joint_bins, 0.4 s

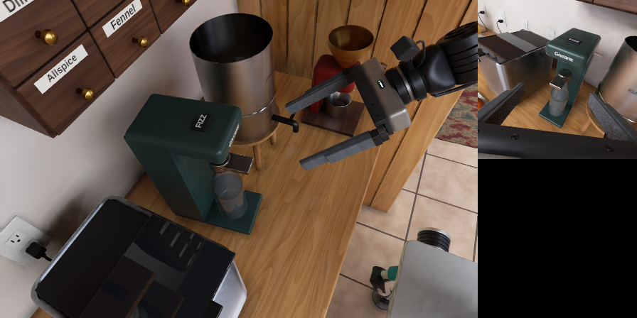R joints 55 16 33 121 85 40 -125, 581 -38 316, 75 47 -47, 54 -84 1, 124. Torso joints 286. Camera 467 317 759, 35 -47 -81, -88 -46 -12

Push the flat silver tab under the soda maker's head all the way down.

128 128 127 128 127 130 128 255 128
